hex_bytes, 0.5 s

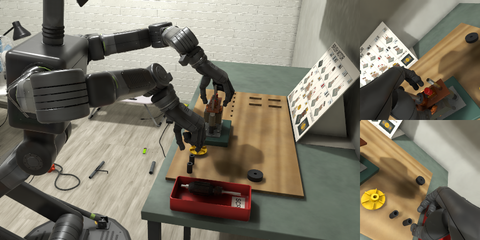R 38 506 857, 0 100 1, 98 0 -20, 15, tips 15 25 124, 15 68 125, 6 44 74, -9 40 66, -21 39 60. L 128 462 1086, 5 100 5, -98 4 20, 50, tips 15 -14 124, 23 -80 126, 6 -79 125, -10 -41 65, -22 -39 59. Base. Camera 601, 1 44 90, 100 -2 0

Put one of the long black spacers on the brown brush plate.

9CA8069587F67E87FFD5D8008008008008008008008008008008008008008008007437F946380080080078C8008008008008008008008008008007FF80F800800800800800800
